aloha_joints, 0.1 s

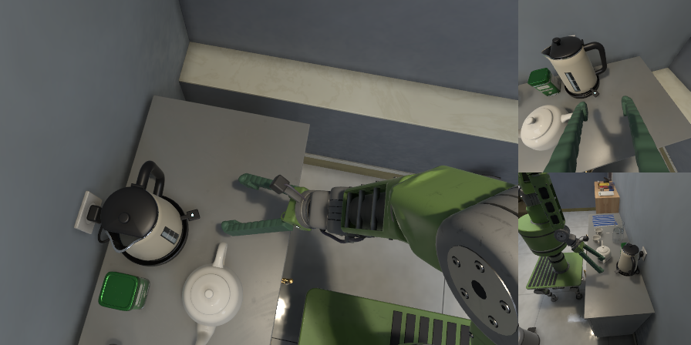R joints 55 42 126 120 32 16, 516 -379 981, 63 -9 -77, -14 -99 0, 89. Torso joints 129. Camera 441 -187 1900, 5 -28 -96, -98 -20 1
[0.958, 0.739, 2.194, 2.093, 0.561, 0.281, 0.64, 0.129]

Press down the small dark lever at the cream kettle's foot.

[0.958, 0.738, 2.195, 2.095, 0.562, 0.279, 0.92, 0.129]
